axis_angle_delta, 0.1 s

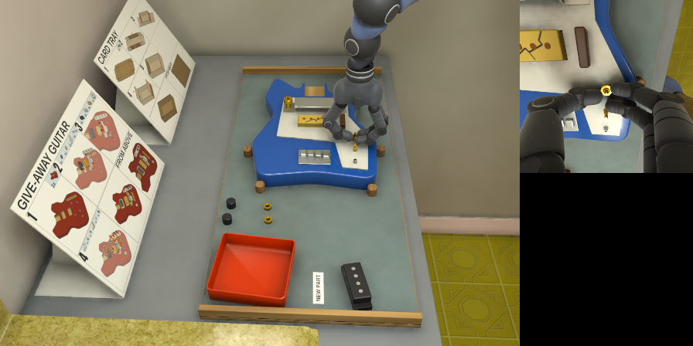R 684 -291 60, -1 0 -100, -98 -19 1, 6, tips 0 -17 159, 15 15 161, -15 9 159. Base. Camera 490 762 911, 29 -68 -67, -93 -35 -5

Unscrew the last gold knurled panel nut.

position: -0.3 -0.2 0.0; rotation: 0.00 0.00 1.00 23.5; gripper: 0.0; thumb: 0.0 0.4 -0.2; index: 0.0 -0.6 -0.3; middle: 0.0 -0.1 -0.1
base: 0.0 0.0 0.0
